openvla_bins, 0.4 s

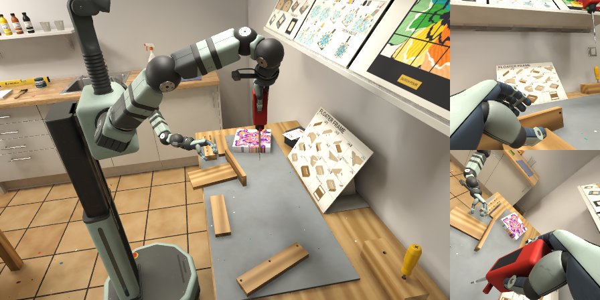R 104 -136 858, 4 85 52, 2 -52 85, 35, tips 13 13 104, 17 61 105, 4 62 105, -11 60 102. L -69 24 1306, 55 76 -35, -78 61 9, 38, tips 13 -14 105, 18 -64 106, 3 -65 105, -11 -65 102. Base. Camera 816, -7 -85 -53

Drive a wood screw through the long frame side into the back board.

128 128 128 128 128 128 64 128 128 128 128 128 128 128 128 128 128 128 128 177 118 139 115 97 173 119 128 128 128 128 128 128 128 128 128 128 128 128 128 128 128
